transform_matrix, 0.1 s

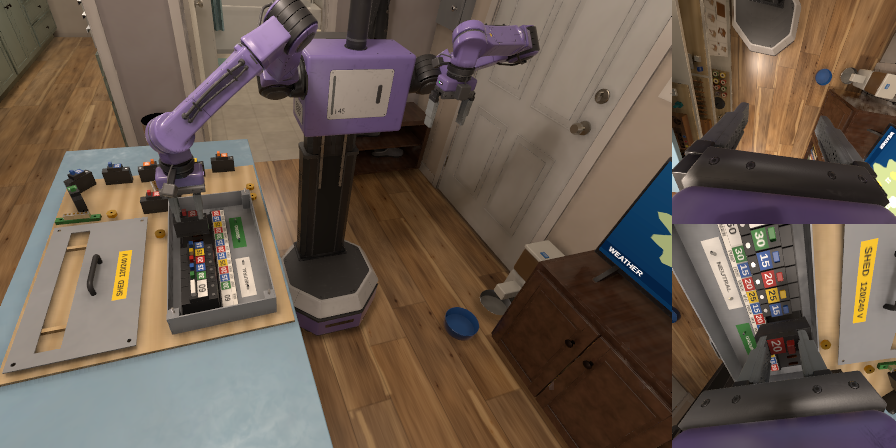R 389 -515 980, 0 0 -100, 1 -100 0, 39. L 301 197 1134, 0 0 -100, 0 100 0, 94. Base. Camera 1115 -430 1562, -70 28 -66, 30 95 9
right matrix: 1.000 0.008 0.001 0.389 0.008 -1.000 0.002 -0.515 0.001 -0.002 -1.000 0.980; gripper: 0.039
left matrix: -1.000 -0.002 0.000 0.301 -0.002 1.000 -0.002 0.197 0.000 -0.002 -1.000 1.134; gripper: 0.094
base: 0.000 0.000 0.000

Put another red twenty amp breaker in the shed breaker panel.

right matrix: 1.000 0.009 0.001 0.388 0.009 -1.000 0.001 -0.515 0.001 -0.001 -1.000 0.978; gripper: 0.029
left matrix: -1.000 -0.002 0.001 0.301 -0.002 1.000 -0.002 0.197 -0.001 -0.002 -1.000 1.135
